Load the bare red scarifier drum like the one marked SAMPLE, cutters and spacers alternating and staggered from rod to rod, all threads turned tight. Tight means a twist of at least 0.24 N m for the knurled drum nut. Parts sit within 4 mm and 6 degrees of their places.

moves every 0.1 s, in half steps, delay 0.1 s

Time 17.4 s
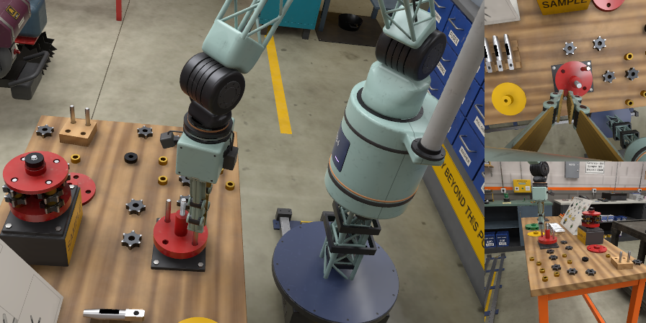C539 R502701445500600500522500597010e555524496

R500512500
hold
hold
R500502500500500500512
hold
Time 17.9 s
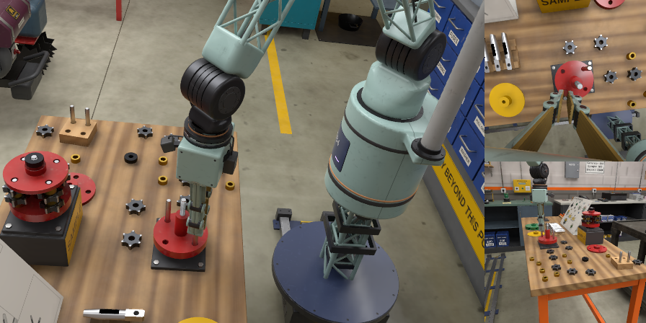C539 R502703445500600500522500597010e554525495

hold
hold
R500500500
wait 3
R500476500
R498450500
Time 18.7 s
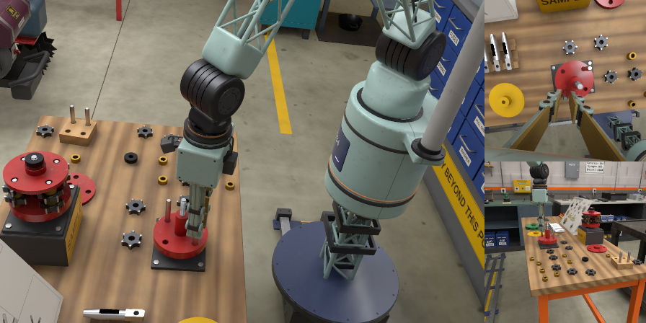C539 R502703445500600500522500597023e554525495

R496430506
R488430514
R471438533
R453448555
R435464571
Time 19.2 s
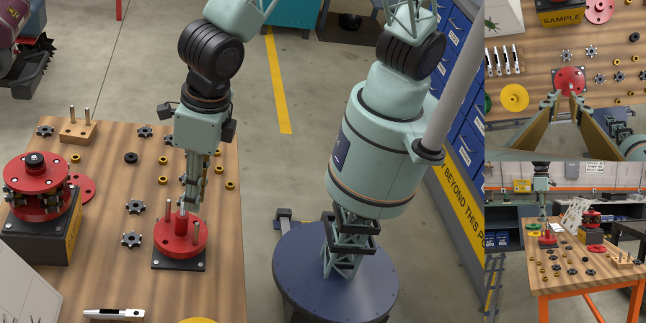C539 R497685450499600500522500598023e559517504

R430476579
R426486584
R426492584
R428498584
R426502584
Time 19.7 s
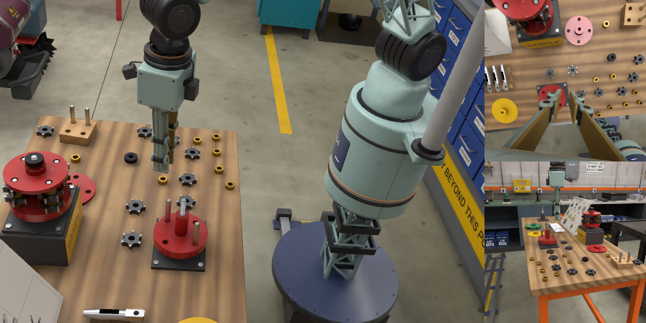C539 R478680472501600499522501598023e552515518

R426504584
R426506584
R426508584
R426510586
R426512584
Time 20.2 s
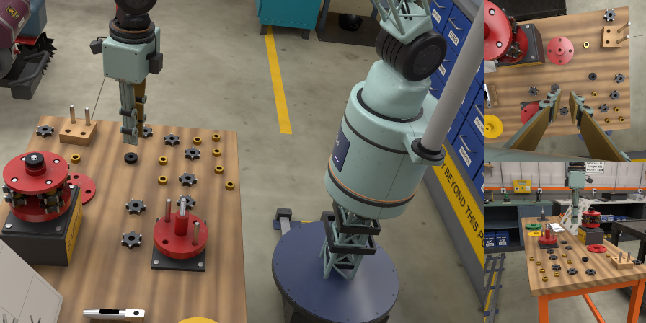C539 R458681495501600499522501598023e540519529

R428514584
R428514584
R428518584502500504503
R426520582
R428520582
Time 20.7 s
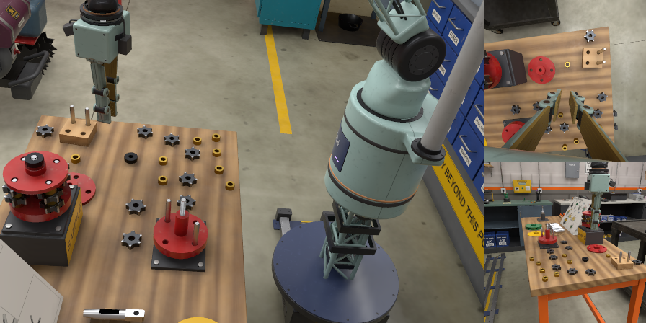C539 R438685517501600499522501598023e528525541

R428522582
R428526582
R428530582
R432532579
R435534571
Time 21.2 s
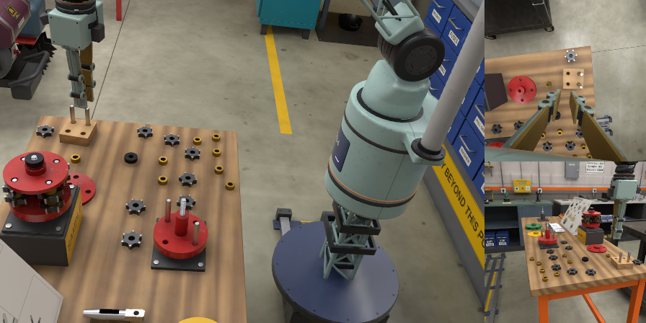C539 R419692539501600499522501598026e514536553

R445536559
R465534541
R480526522
R490514506
R498506500
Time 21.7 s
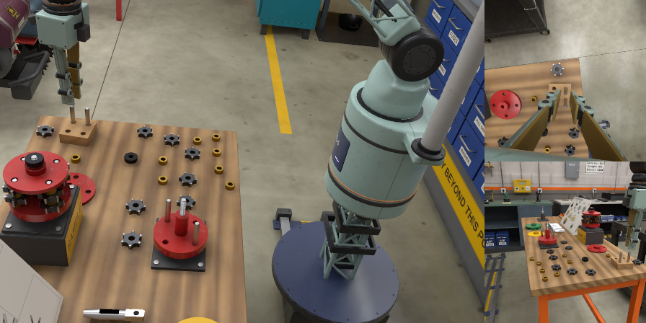C539 R408700551501600499522501597026e504547560

hold
hold
R498514500
R500530500
R500538500
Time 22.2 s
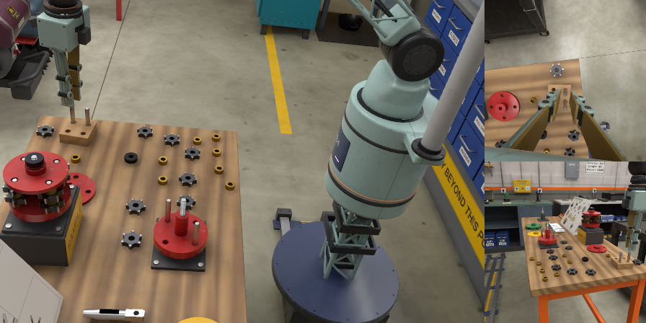C539 R408702551500600500522500598026e504547560

R500532500
R500524500500500500500
R500520500
R500512498
hold
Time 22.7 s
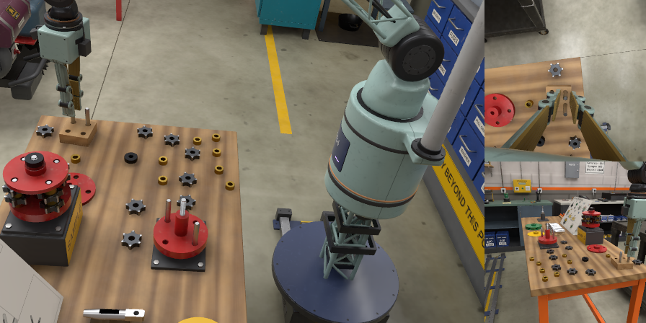C539 R408709551500600500522500598026e501552559

hold
R500500502500500500474
R500500500
hold
hold
hold
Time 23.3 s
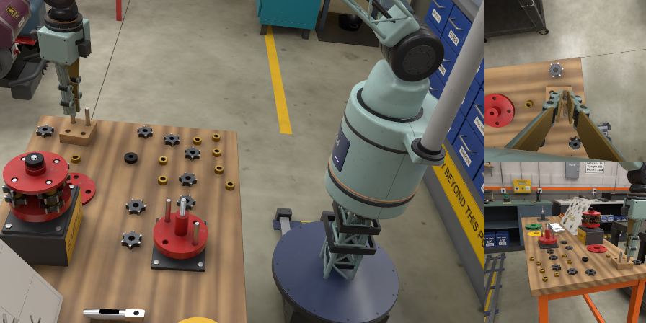C539 R408709551500600500522500598011e501552559

hold
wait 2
R500478500
R502456500
R510446490500496500500
R517452474500492500500
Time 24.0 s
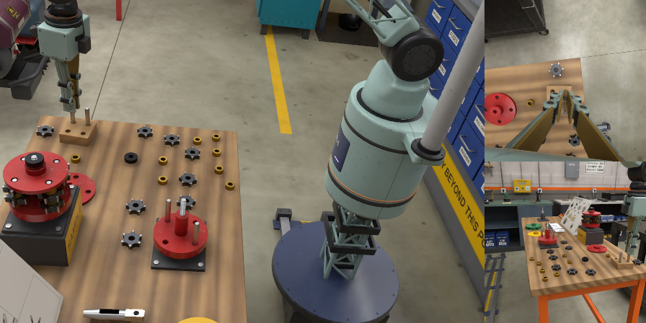C539 R409705551500600500522500598010e503549559

R535460449502490498500
R551460429502488498500
R560468417500488498500
R562472415500488498500
R562476415498488498500
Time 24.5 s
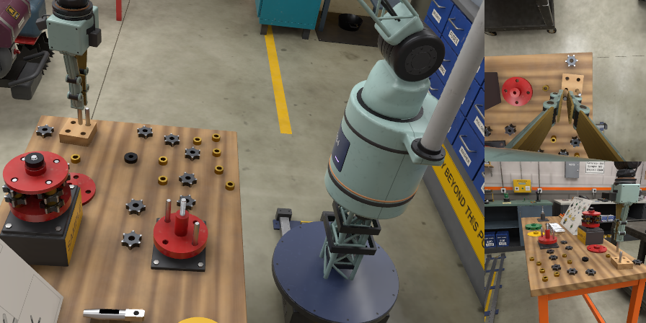C539 R419694536499600501513500599010e513538551

R562478415498490496500
R562480413498490496500
R562482413500490496500
R562482413500488496500
R564486413498488496500
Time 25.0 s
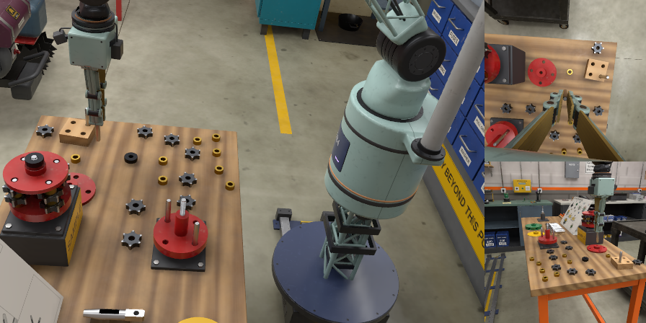C539 R436688513499600501503499600010e525529538

R562488413498490496500
R562486413498490498500
R562488411498490498500
R564490411498490498500
R562490411498490498500
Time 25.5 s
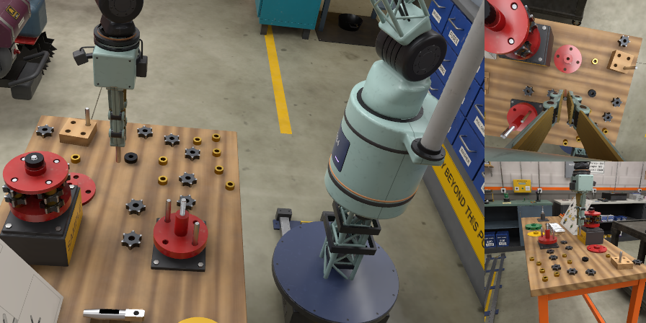C539 R453685489499600501493499600010e536523526

R564492413498490496500
R564494413498490496500
R562496411498488498500
R562500411498488498500
R562502413498488498500
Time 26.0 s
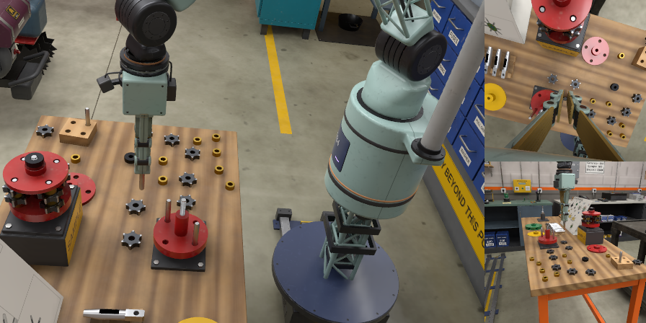C539 R470683465499600501483499598010e546521513

R556508421496488498500
R549512433496488498500
R531518453498490498500
R517520474498494498500
R506514490
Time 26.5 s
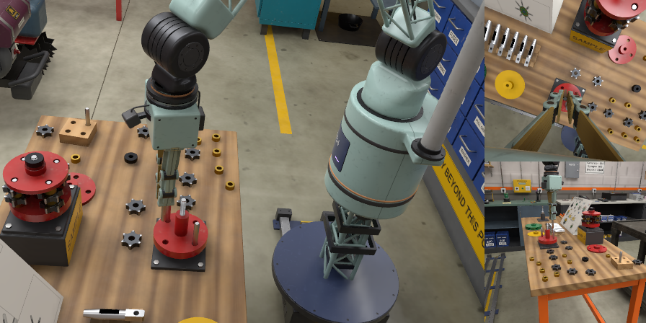C539 R484685446499600501472498596010e552522502

R502504500498498498500
R500498502
hold
R500504500
R500520500
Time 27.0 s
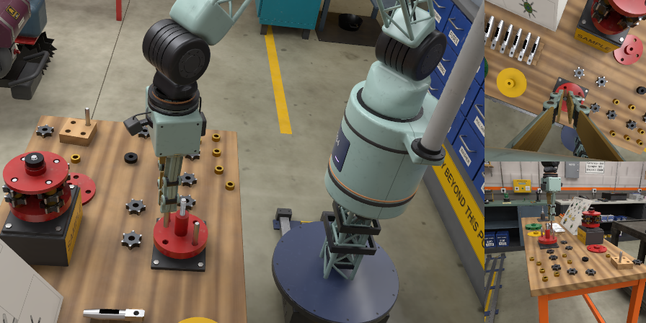C539 R485687445500600500470500595010e552523501

R500538500
R498548498
R500546500
R500540500
R500532500
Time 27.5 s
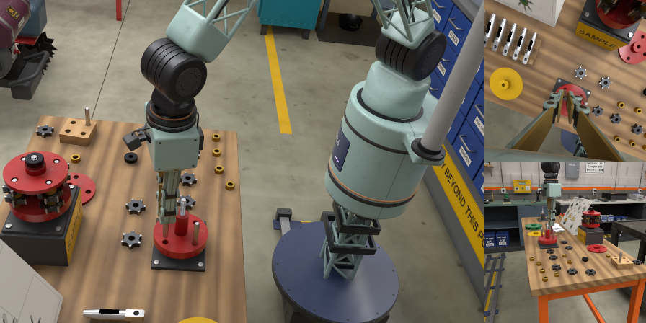C539 R485696445500600501470499595010e548528498

R500526500
R500524500
R500514500
hold
hold
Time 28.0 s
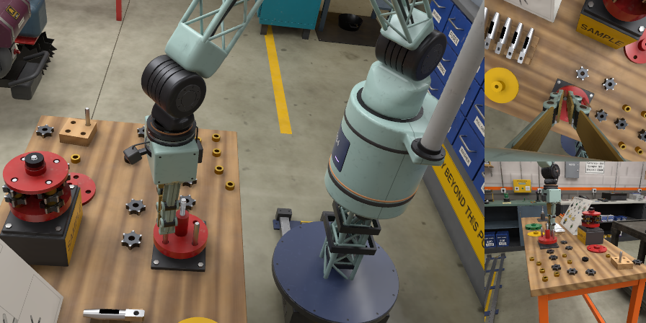C539 R485703445500600500470500596010e545531496

R500502500500500500512
hold
hold
hold
hold
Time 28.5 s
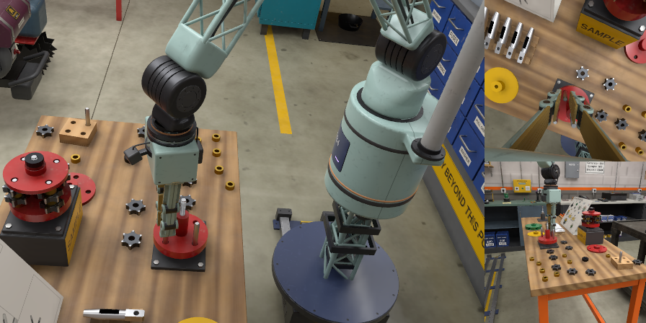C539 R485703445500600500470500595023e545531496

hold
hold
R500478500
R496458504
R488450522
R475460543
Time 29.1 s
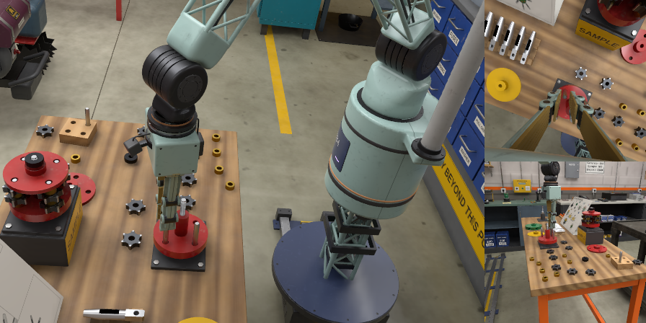C539 R485697445499600500470500595023e547529497

R459468565
R448474583
R442484591
R442486593
R442490593
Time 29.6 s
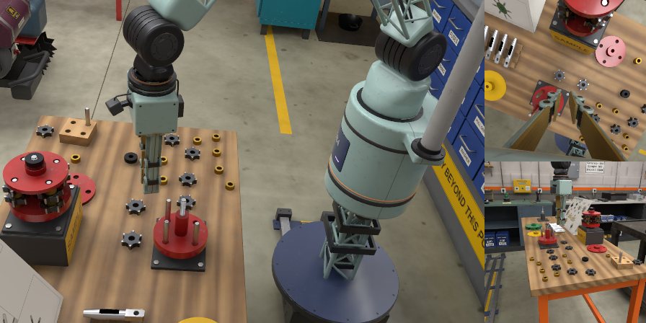C539 R472690466500600499470501595023e544524511

R440494593
R440498593
R442500593
R442502595
R442502593
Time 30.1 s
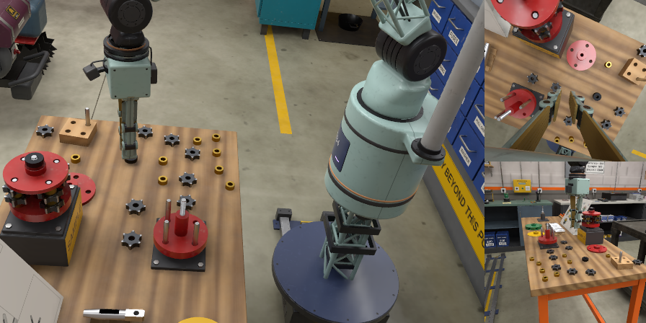C539 R456689491501600499470501595023e535524525

R442502593
R442504593502500502503
R442508593
R440510593
R442512593
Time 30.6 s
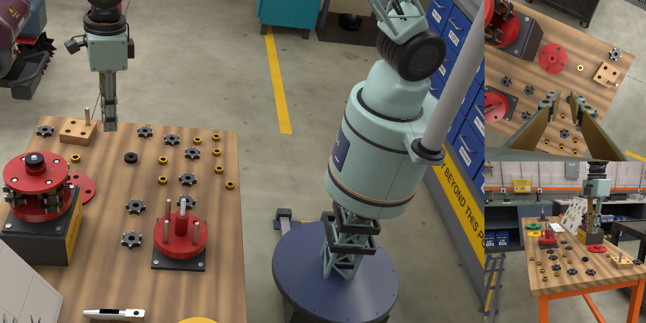C539 R440690516501600499470502595026e526527540

R442512593
R442518593
R442520589
R448524581
R457528569
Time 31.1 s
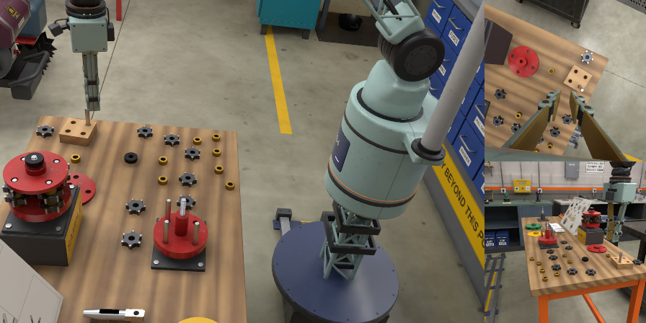C539 R425694541501600499470502595026e516535553

R471528547
R483524526
R494514508
hold
hold
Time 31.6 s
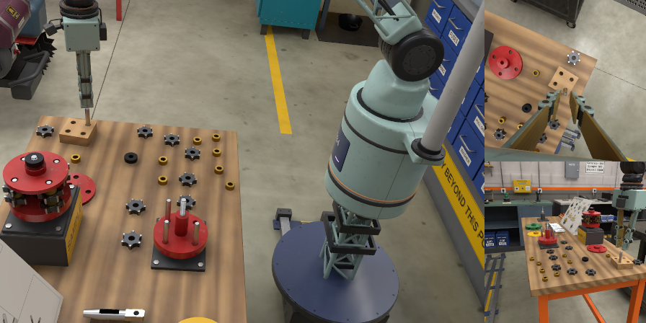C539 R419700550501600499470501595026e509541560

hold
R500516500
R502530500
R502536500
R500530500
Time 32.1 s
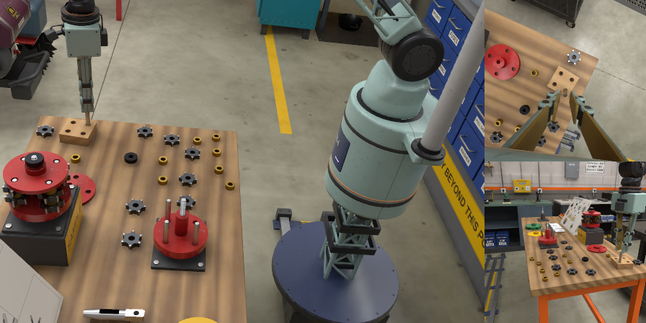C539 R419704550500600500470500595026e508542559

R498524500
R500522500
R502512498
hold
R500500500
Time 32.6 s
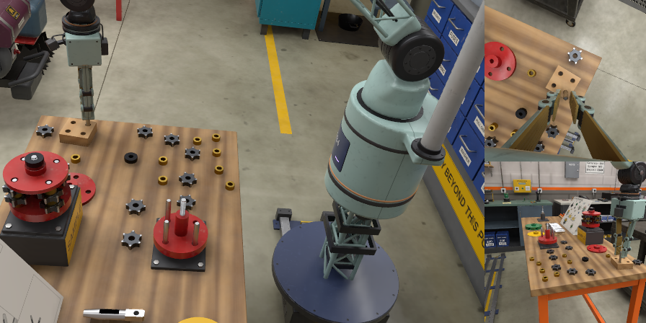C539 R419709550500600500470500595026e506545559

R500500502500500500474
R500500500
hold
hold
hold
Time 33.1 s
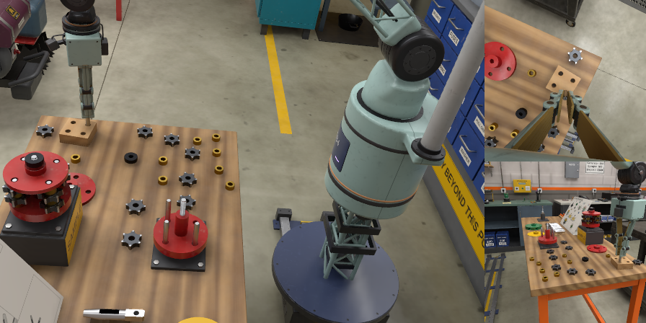C539 R419709550500600500470500595010e506545559

hold
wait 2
R500476500
R502454498
R512444490
R521452476
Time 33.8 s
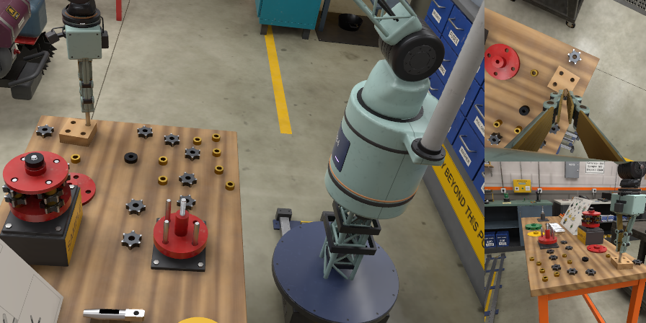C539 R420703550500600500470500595010e508542559

R543458453
R561460435
R570466424
R572470422
R572476422
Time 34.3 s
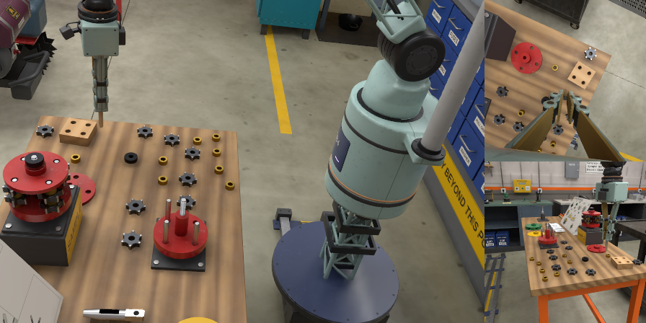C539 R434693534498600501470499595010e520530551

R572478422
R572480420
R572482420
R574482420
R574484420
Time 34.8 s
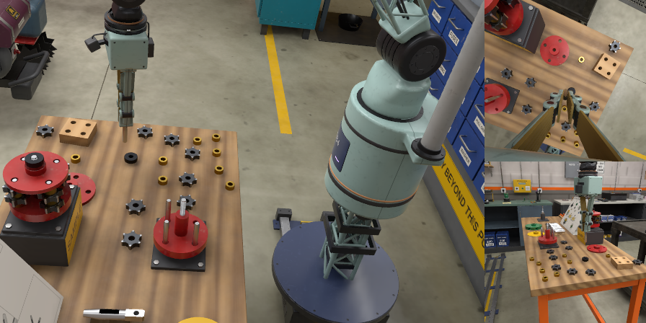C539 R453687513499600501470499595010e534521540

R574486420
R572488420
R574488418
R574490418
R574494418
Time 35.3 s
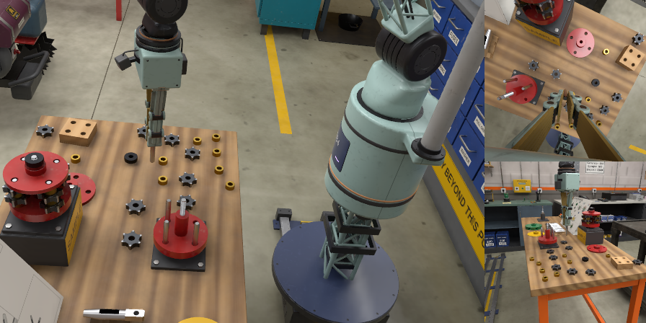C539 R474683491499600501470499595010e547514529

R574496418
R576498418
R574502420
R566508427
R557514437
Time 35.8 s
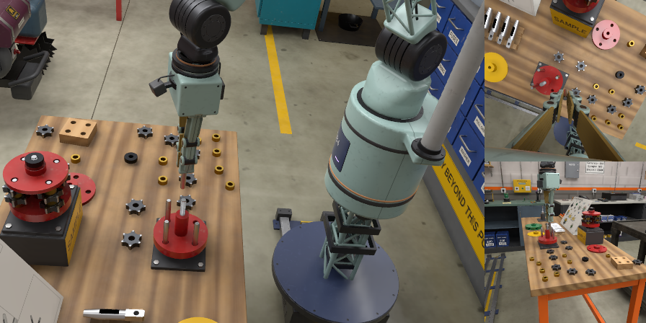C539 R494683470499600501470498595010e558511517

R539518457
R521518476
R506514490
hold
hold
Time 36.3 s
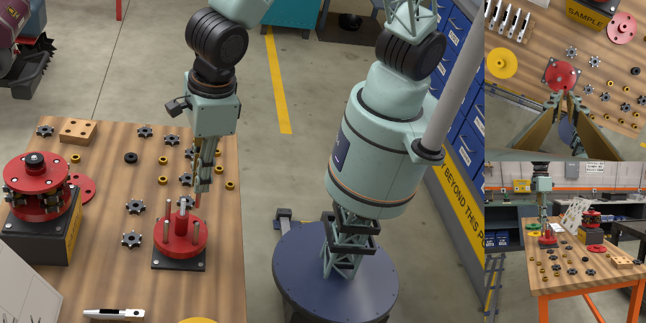C539 R501687462500600500470500595010e561513511

hold
R500520500
R500538500
R500550498
R502546500
